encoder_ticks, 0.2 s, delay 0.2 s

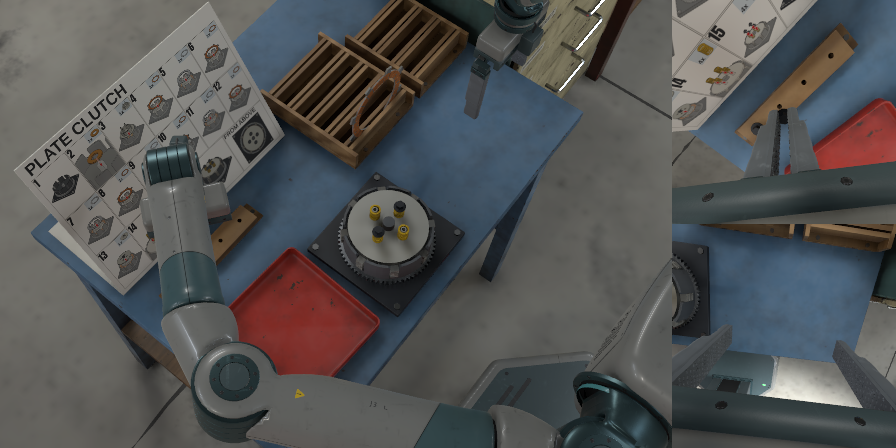R joints 116 49 -102 118 -72 89 -113, 511 -244 979, 0 0 -100, 0 -100 0, 128. L joints 95 32 -99 70 -83 86 1, 737 260 853, -1 -1 -100, -59 -80 1, 11. Torso joints 592. Camera 191 574 2140, 28 -34 -90, -77 -63 0
3370,2606,885,3393,1234,3060,764,128,3132,2415,923,2850,1100,3024,2061,11,592

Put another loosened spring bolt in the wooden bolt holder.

3370,2606,885,3393,1234,3060,764,128,3115,2410,919,2833,1087,3009,2033,0,592
